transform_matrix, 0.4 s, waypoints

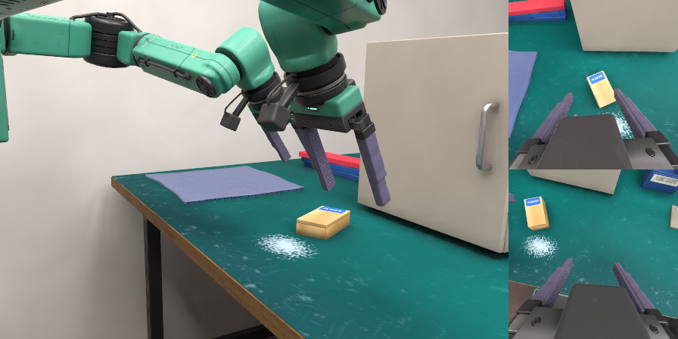R 508 -250 153, 46 7 -88, 14 -99 -1, 79. L 608 9 140, 58 8 -81, 14 -99 0, 80. Camera 108 -698 296, 48 85 -20, 87 -49 1
right matrix: 0.876 0.138 0.463 0.508 0.119 -0.990 0.069 -0.250 0.468 -0.005 -0.884 0.153; gripper: 0.079
left matrix: 0.803 0.137 0.580 0.608 0.109 -0.991 0.084 0.009 0.586 -0.004 -0.810 0.140; gripper: 0.080

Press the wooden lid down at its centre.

done
